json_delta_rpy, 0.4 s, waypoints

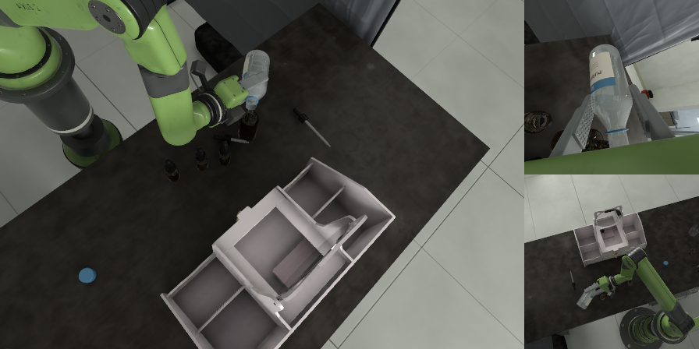R 288 340 113, -4 92 -39, 23 39 89, 56. Camera 573 -14 766, -18 31 -93, 69 72 11

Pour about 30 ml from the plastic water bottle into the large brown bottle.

{"arm": {"position": {"x": 0.0, "y": 1.1, "z": 2.3}, "rotation": {"roll": 1.8, "pitch": 1.3, "yaw": 0.0}, "grip": 0.46}}
